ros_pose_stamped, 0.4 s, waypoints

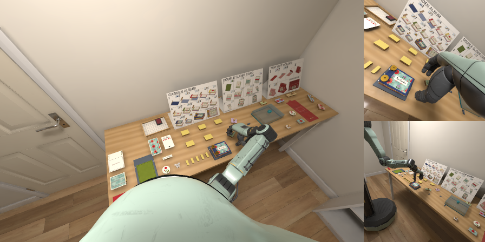R 501 -427 148, 0 1 -100, 99 17 0, 63, tips 19 15 148, 31 98 150, 8 97 149, -13 48 80. Base. Head -10 52. Camera 104 -14 928, 61 -11 -79, -17 -98 0
pose: {position: {x: 0.5012, y: -0.4273, z: 0.1484}, orientation: {x: -0.643, y: -0.766, z: -0.002, w: 0.003}}
gripper: {position: 0.0630}
thumb: {thumb_x: 0.0193, thumb_y: 0.0155, thumb_z: 0.1485}
index: {index_x: 0.0305, index_y: 0.0976, index_z: 0.1498}
middle: {middle_x: 0.0082, middle_y: 0.0975, middle_z: 0.1495}
ring: {ring_x: -0.0132, ring_y: 0.0484, ring_z: 0.0795}
base: {forward: 0.0000, left: 0.0000, turn_left: 0.000}
head: {pan: -0.176, tilt: 0.906}

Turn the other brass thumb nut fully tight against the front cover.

pose: {position: {x: 0.5069, y: -0.4455, z: 0.1571}, orientation: {x: -0.630, y: -0.777, z: 0.001, w: 0.000}}
gripper: {position: 0.0694}
thumb: {thumb_x: 0.0193, thumb_y: 0.0123, thumb_z: 0.1484}
index: {index_x: 0.0305, index_y: 0.1000, index_z: 0.1498}
middle: {middle_x: 0.0082, middle_y: 0.1001, middle_z: 0.1495}
ring: {ring_x: -0.0132, ring_y: 0.0484, ring_z: 0.0796}
head: {pan: -0.174, tilt: 0.906}
